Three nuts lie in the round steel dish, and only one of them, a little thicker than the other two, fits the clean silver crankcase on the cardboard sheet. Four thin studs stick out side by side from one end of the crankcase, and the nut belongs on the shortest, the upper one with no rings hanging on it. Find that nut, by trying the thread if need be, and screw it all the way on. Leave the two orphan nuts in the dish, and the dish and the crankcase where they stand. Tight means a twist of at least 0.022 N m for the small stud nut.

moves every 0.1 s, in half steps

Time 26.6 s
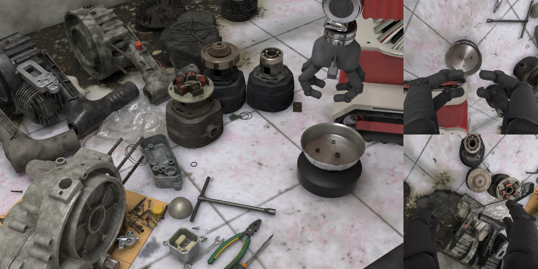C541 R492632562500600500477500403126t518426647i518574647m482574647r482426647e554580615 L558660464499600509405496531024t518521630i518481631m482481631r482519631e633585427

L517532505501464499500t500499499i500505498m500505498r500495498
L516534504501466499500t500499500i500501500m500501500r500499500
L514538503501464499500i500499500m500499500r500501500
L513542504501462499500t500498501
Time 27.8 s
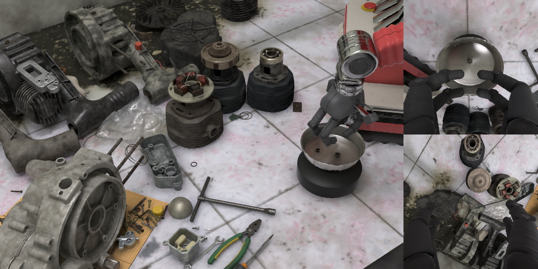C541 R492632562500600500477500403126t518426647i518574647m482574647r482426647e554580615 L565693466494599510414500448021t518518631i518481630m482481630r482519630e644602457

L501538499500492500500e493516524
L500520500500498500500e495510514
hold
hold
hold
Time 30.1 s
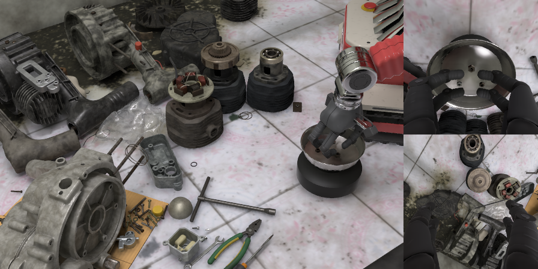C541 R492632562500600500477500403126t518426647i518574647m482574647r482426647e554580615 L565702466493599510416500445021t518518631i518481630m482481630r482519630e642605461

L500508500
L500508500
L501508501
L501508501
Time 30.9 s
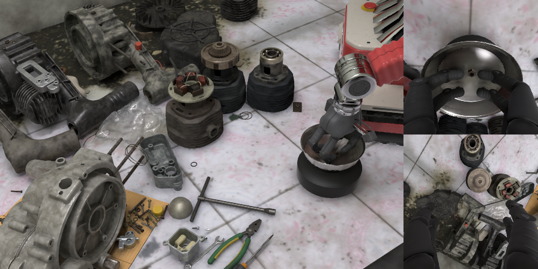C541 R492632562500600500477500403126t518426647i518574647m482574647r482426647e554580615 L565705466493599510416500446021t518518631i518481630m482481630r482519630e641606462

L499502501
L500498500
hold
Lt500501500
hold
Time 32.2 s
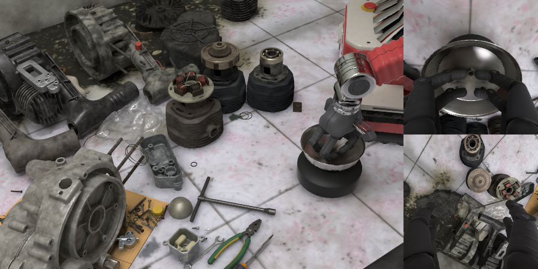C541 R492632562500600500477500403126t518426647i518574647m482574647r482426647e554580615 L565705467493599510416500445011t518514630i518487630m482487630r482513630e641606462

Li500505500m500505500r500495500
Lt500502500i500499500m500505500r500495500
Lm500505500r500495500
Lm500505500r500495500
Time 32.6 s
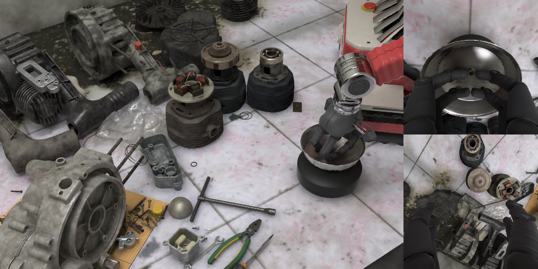C541 R492632562500600500477500403126t518426647i518574647m482574647r482426647e554580615 L565705466493599510416500445013t518515631i518487631m482492630r482508631e641606462

Lt500498499i500502499m500501499r500499499
Lt500495499i500506498m500503498r500497498
Lt500498500i500501500m500502500r500498500
Li500501500m500501500r500499500
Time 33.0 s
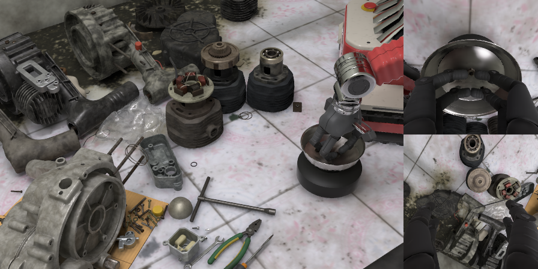C541 R492632562500600500477500403126t518426647i518574647m482574647r482426647e554580615 L565705467493599510416500445009t518513630i518488630m482493630r482507630e641606462

Lt500497499i500504498m500504498r500496498
hold
Lm500505497r500495497
Lm500504498
L500496500
hold
L500494500
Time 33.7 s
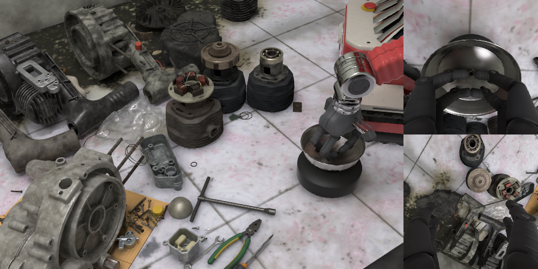C541 R492632562500600500477500403126t518426647i518574647m482574647r482426647e554580615 L565705467493599510416500445009t518512630i518488630m482494630r482506630e641606462

L500490500
L500486500
L500480500
L497468500
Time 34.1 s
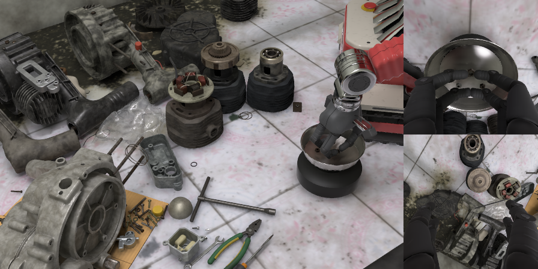C541 R492632562500600500477500403126t518426647i518574647m482574647r482426647e554580615 L565703467493599510416500445009t518512631i518488630m482494630r482506630e642605461

L494458500500502500500
L493458502497514503500
L490464502492528506500
L489472503490534507500
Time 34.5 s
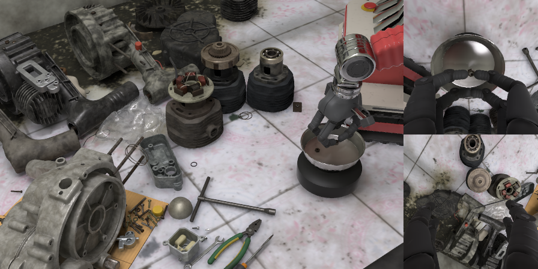C541 R492632562500600500477500403126t518426647i518574647m482574647r482426647e554580615 L563694467492599508411496455009t518512631i518488630m482494630r482506630e643603458

L486474503490534507500
L484474502490536507500
L484474502490536507500
L483476503490536504500
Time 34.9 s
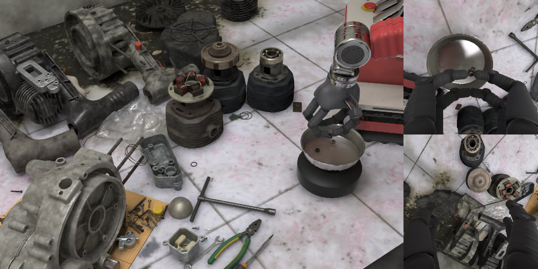C541 R492632562500600500477500403126t518426647i518574647m482574647r482426647e554580615 L560689467489599503403490478009t518512631i518488630m482494630r482506630e642600451

L480476503490534504500
L477476503489534506500
L479476505489536506500
L477476503489536503500
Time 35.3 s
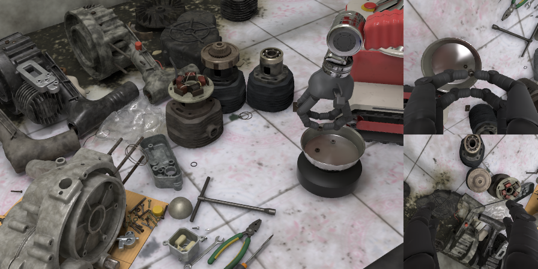C541 R492632562500600500477500403126t518426647i518574647m482574647r482426647e554580615 L555684468485599498402485509009t518512631i518488630m482494630r482506630e637598444

L475478503489534503500
L470476505487534504500e442478439
L472478506489534503500e412458409
L472478503487536502500e397450411
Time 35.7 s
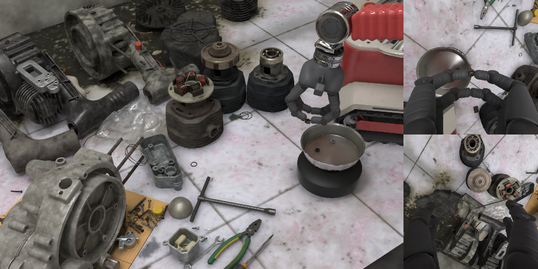C541 R492632562500600500477500403126t518426647i518574647m482574647r482426647e554580615 L549680469481598493408485536009t518512631i518488630m482494630r482506630e625593431

L472478503487534502500e400456434
L468478502486534500500e404462452
L467480502486534500500e419472469
L467480502486534500500e432480481
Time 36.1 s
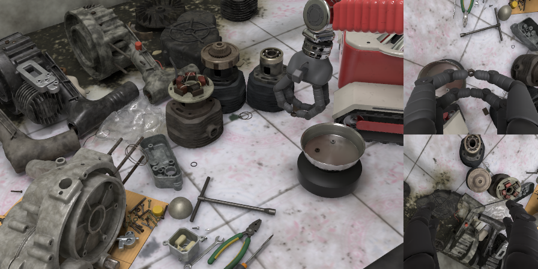C541 R492632562500600500477500403126t518426647i518574647m482574647r482426647e554580615 L542675469478597488421490560009t518512631i518488630m482494630r482506630e604585420

L469482503487534499500e448488491
L463480503487534499500e455494498
L463482503486534497500
L465484505484534499500
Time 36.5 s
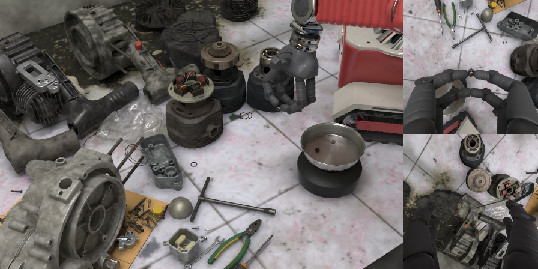C541 R492632562500600500477500403126t518426647i518574647m482574647r482426647e554580615 L535672470476596484436497577009t518512631i518488630m482494630r482506630e594584419

L462482505484534499500
L462482505486532497500t500497498i500504499
L462484505484534496500
L463484503483534497500
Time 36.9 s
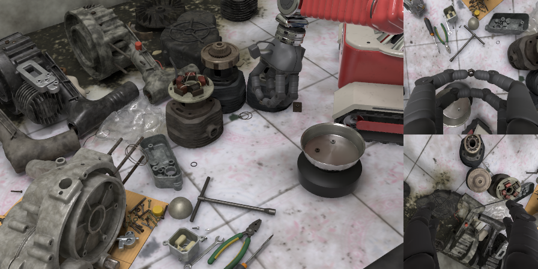C541 R492632562500600500477500403126t518426647i518574647m482574647r482426647e554580615 L526669471472594479462510592009t518512630i518488631m482494630r482506630e587585421

L460486503483532497500
L459486502483532497500
L460486503484532496500
L460486503483532495500
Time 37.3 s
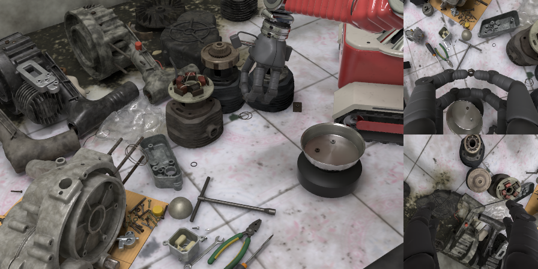C541 R492632562500600500477500403126t518426647i518574647m482574647r482426647e554580615 L518667471469592474482521596009t518512630i518488631m482494630r482506630e580585423

L458488504482532493500
L459490502483532495500
L460490503483532495500
L459490502482532493500e463498515
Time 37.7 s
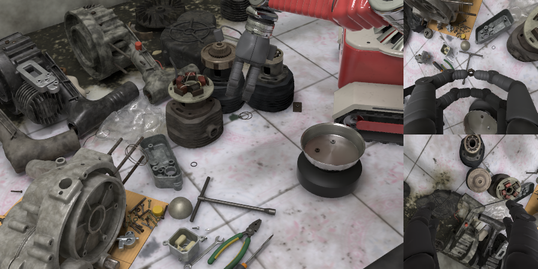C541 R492632562500600500477500403126t518426647i518574647m482574647r482426647e554580615 L507665472466589469510536593009t518512630i518488631m482494630r482506630e573586426

L459490502482532493500e462498516
L458490501480530495500e465498516
L458492501480530492500e465498516
L458492501480530492500e466496518
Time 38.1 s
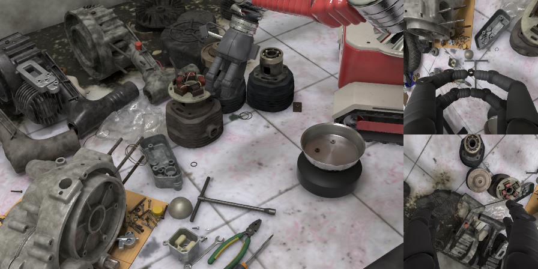C541 R492632562500600500477500403126t518426647i518574647m482574647r482426647e554580615 L498663472463586464534548581009t518512630i518488631m482494630r482506630e565586430

L460494501480530492500e469496517
L460494501480530492500e468496519
L460496501481530490500e466496518
L458494501479530490500e468494519
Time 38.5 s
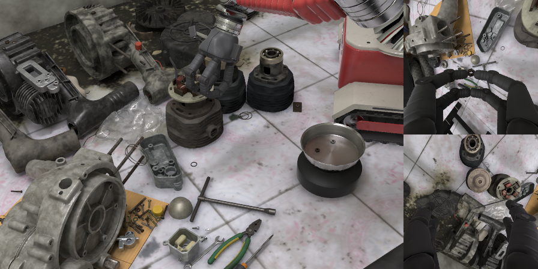C541 R492632562500600500477500403126t518426647i518574647m482574647r482426647e554580615 L489663472461583460554556563009t518512630i518488631m482494630r482506630e558585434

L459496499479528490500e469494520
L460496498480528489500e469494520
L463500498480528489500e472496520
L462498499480528489500e472494520
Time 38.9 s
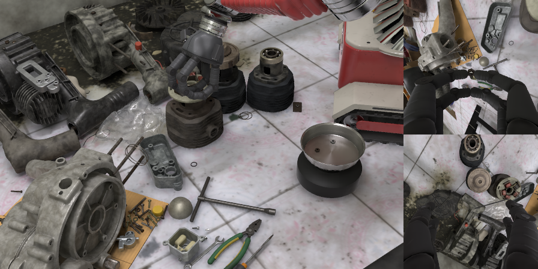C541 R492632562500600500477500403126t518426647i518574647m482574647r482426647e554580615 L480663471458579456570559540009t518512630i518488631m482494630r482506630e551583438

L462498499479528488500e472494523
L463502498477526489500e474496524
L465502496479526488500e474496524
L465502496479526488500e475494523
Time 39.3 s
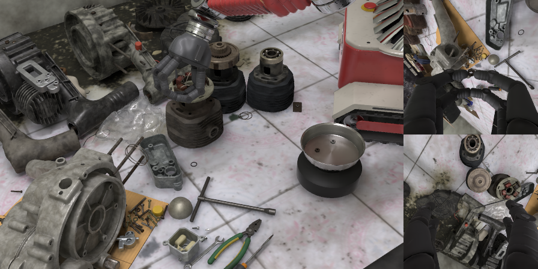C541 R492632562500600500477500403126t518426647i518574647m482574647r482426647e554580615 L471664471456576451582556514009t518512630i518488631m482494630r482506630e545582443

L465502496479526488500
L467506496477526486500
L469506495477526486500e472490529
L469506495477526486500e464480529
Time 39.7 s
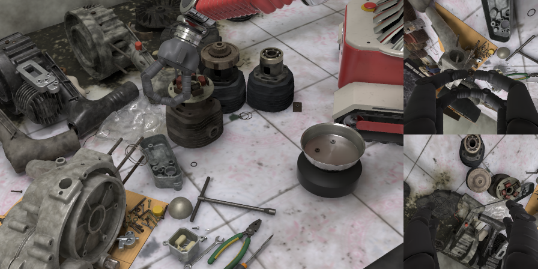C541 R492632562500600500477500403126t518426647i518574647m482574647r482426647e554580615 L465665470454572448587549491009t518512630i518488631m482494630r482506630e540581449

L467506493477524486500e461476535
L470510493479524485500e464480537
L469510492479522485500e467480540
L459520485486514492500i500505497e468492550
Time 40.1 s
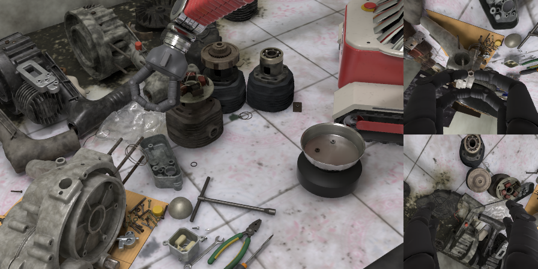C541 R492632562500600500477500403126t518426647i518574647m482574647r482426647e554580615 L456668468452567444587533464009t518512630i518488631m482494630r482506630e531576457

L447530480494506497500e475504560
L454526481e487512554
L471518486e498516540
L490508493
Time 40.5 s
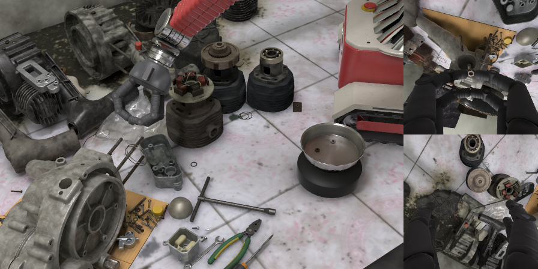C541 R492632562500600500477500403126t518426647i518574647m482574647r482426647e554580615 L447674464451567443587531461009t518512630i518488631m482494630r482506630e528578468

hold
hold
hold
hold
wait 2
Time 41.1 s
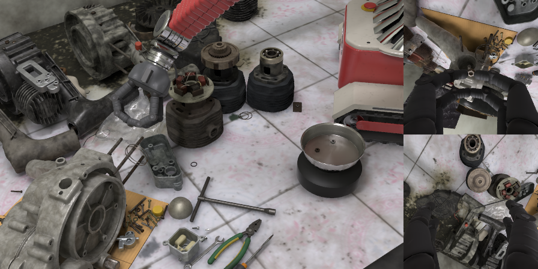C541 R492632562500600500477500403126t518426647i518574647m482574647r482426647e554580615 L447675464451567444587531461009t518512630i518488631m482494630r482506630e528578469

L494506497501500501500
L487514493
L486518492503502503500
L487514490501502504500e500512528
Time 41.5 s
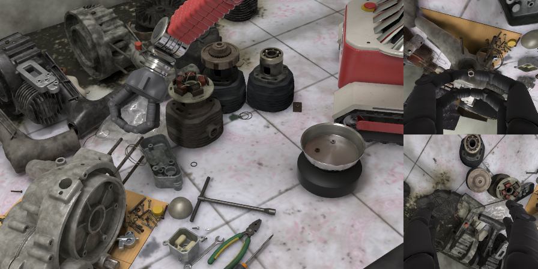C541 R492632562500600500477500403126t518426647i518574647m482574647r482426647e554580615 L444678462450567445586533461009t518512630i518488631m482494630r482506630e529581473

L490506490
L493500493500500503500
L497500492501500501500
L496498493
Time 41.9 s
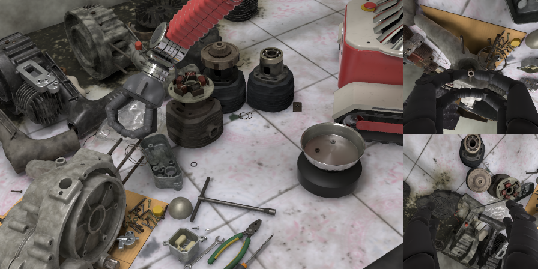C541 R492632562500600500477500403126t518426647i518574647m482574647r482426647e554580615 L442679460449566445586534461009t518512630i518488631m482494630r482506630e529582476

L497498494
L499498496
L499500499
hold
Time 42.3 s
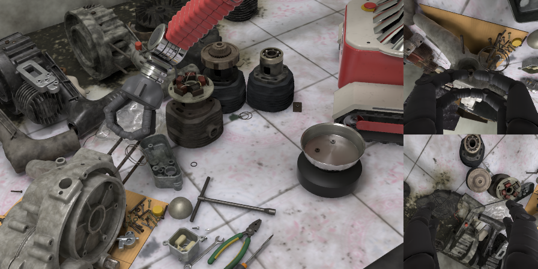C541 R492632562500600500477500403126t518426647i518574647m482574647r482426647e554580615 L442680460449566445586534461008t518512630i518488631m482494630r482506630e529583478

L500500500
L500500497
hold
L500498497
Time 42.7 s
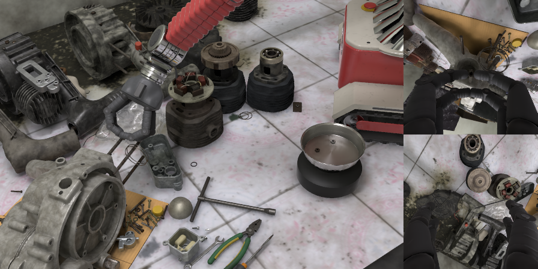C541 R492632562500600500477500403126t518426647i518574647m482574647r482426647e554580615 L442681460449566445586534461008t518512630i518488630m482494630r482506630e530584479

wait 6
L500496497
hold
hold
hold
hold
hold
Lt500499500i500502499m500502499r500498499
Lt500501500i500501500m500501500r500499500
Li500499500m500499500r500501500
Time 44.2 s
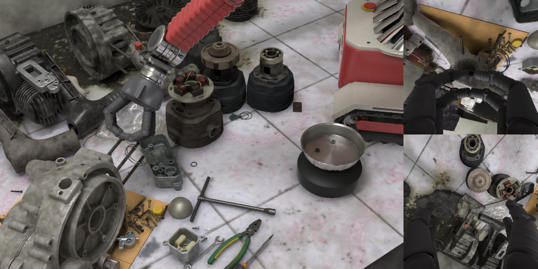C541 R492632562500600500477500403126t518426647i518574647m482574647r482426647e554580615 L442681459449566445586534461009t518513630i518488630m482493631r482507631e530584479

hold
Lt500502500i500498500m500499499r500501499
Li500498500m500498500r500501500
Lt500505500i500494500m500495500r500505500
Lt500505500i500493500m500490500r500510500
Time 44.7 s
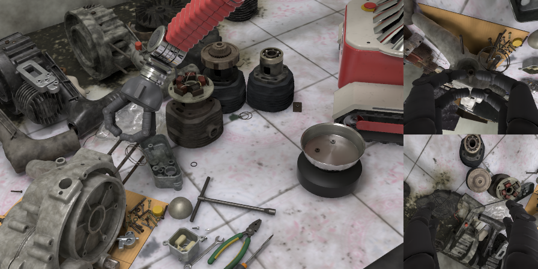C541 R492632562500600500477500403126t518426647i518574647m482574647r482426647e554580615 L441681459449566445586534461017t518516630i518484630m482490630r482510630e530584479

Lt500503500i500496500m500491500
hold
Li500501500
hold
L501494504
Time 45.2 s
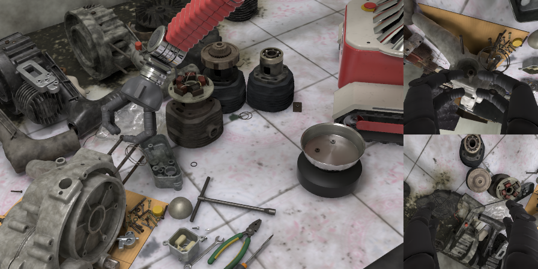C541 R492632562500600500477500403126t518426647i518574647m482574647r482426647e554580615 L441681459449566445586534461021t518518630i518482630m482482630r482517630e530584479

L506488508
L510484513503498503500
L514482517510492507500
L514482517517484508500
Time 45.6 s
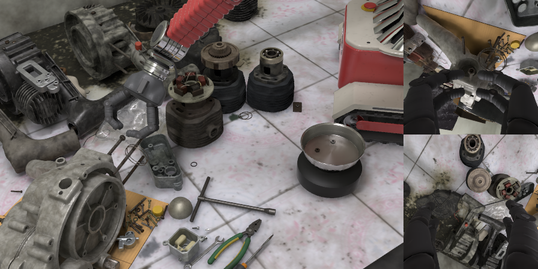C541 R492632562500600500477500403126t518426647i518574647m482574647r482426647e554580615 L443679462449567446586537465021t518518630i518482630m482482630r482518630e529581474

L513484513523480511500
L513488510524478512500
L510488507524476512500
L509490508526476514500
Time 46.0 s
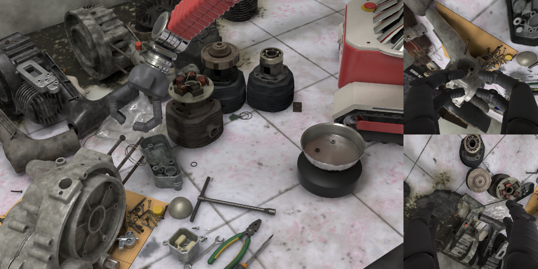C541 R492632562500600500477500403126t518426647i518574647m482574647r482426647e554580615 L446676465451572450586549487021t518518630i518482630m482482630r482518630e528577467

L509492506526478514500
L509496506527478512500
L507496501527478512500
L507500501526476514500
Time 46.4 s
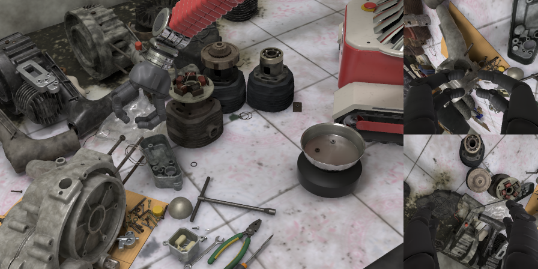C541 R492632562500600500477500403126t518426647i518574647m482574647r482426647e554580615 L448676466452576456582557510021t518518630i518482630m482482630r482518630e530576461

L506502500524476512500
L506504500526478514500
L504506496526478514500
L503510497523480511500
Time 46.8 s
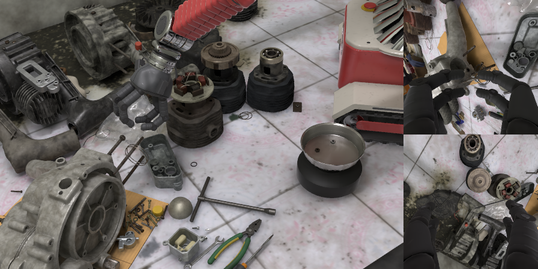C541 R492632562500600500477500403126t518426647i518574647m482574647r482426647e554580615 L449677466451579463570560537021t518518630i518482630m482482630r482518630e532577457

L500508497519482510500
L501504499513488507500
hold
hold
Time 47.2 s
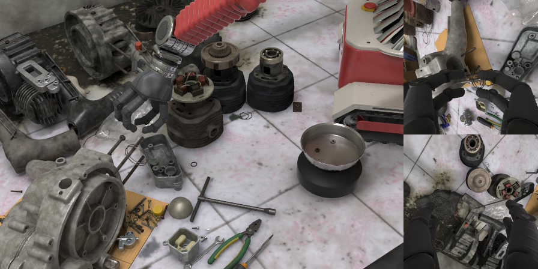C541 R492632562500600500477500403126t518426647i518574647m482574647r482426647e554580615 L449679466451580466563559550021t518518630i518482630m482482630r482518630e533578456

L500496500
hold
Lt500496503i500501503m500501502r500500503
Lt500483508i500503511m500503511r500497511
Lt500465509i500507520m500506520r500494520
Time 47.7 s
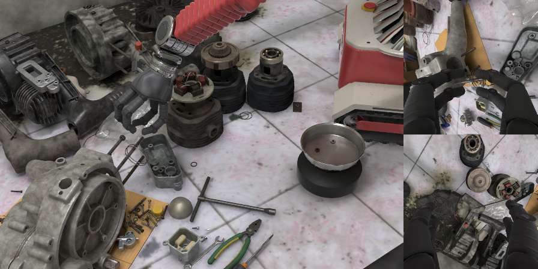C541 R492632562500600500477500403126t518426647i518574647m482574647r482426647e554580615 L449679466451580466563559549011t518509636i518482637m482483637r482518637e533578456

Lt500453502i500506521m500506522r500494521
Lt500456492i500507514m500507514r500493514
Lt500471489m500507505r500493505
Lt500478486i500514500
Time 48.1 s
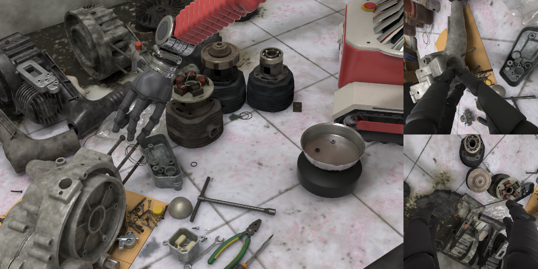C541 R492632562500600500477500403126t518426647i518574647m482574647r482426647e554580615 L449679466451580466563559549000t519477644i518468658m482488655r482512655e533578456

Lt499489492i500511499m500504499r500496499
Lt497496496i500524491m500508492r500488490
Lt490510501i500525475m500505476r500491476
Lt485519501i500520458m500498460r500500461
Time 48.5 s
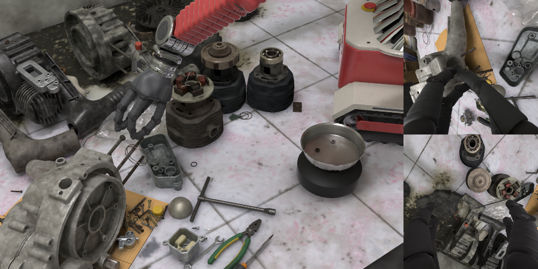C541 R492632562500600500477500403126t518426647i518574647m482574647r482426647e554580615 L449679466451580466563559549000t516480644i518473654m482493649r482505648e533578456

Lt485521501i500514457m500497462r500506460
Lt493514501m500499474r500506475
Lt496508501i500497490m500498490
Li500498497m500497497r500503497
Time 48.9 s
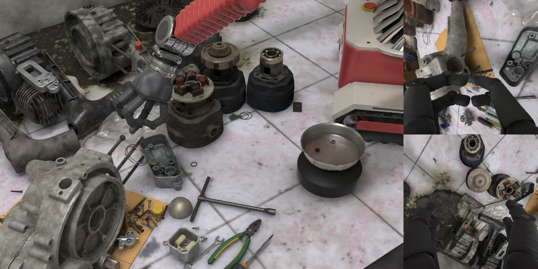C541 R492632562500600500477500403126t518426647i518574647m482574647r482426647e554580615 L449679466451580466563559549000t501500646i518487612m482491611r482510611e533578456

Lt498501500i500500497m500497497r500502497
L497496494t499500500
L493498487t500499500
L488498486501500501500t500500501i500501499m500500499
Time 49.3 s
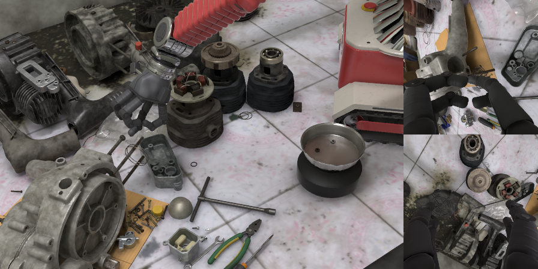C541 R492632562500600500477500403126t518426647i518574647m482574647r482426647e554580615 L448679464451580467563559549000t500500646i518488609m482489609r482511608e533578457

L487498487
L489496489t500499501
L489494495t500499500
L489494503
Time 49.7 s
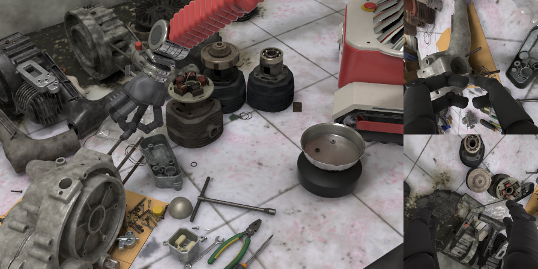C541 R492632562500600500477500403126t518426647i518574647m482574647r482426647e554580615 L445679462451580467563559550000t500500647i518488609m482489608r482511608e533579458

L485494507
L482494510
L479500513
L487508507t501502501
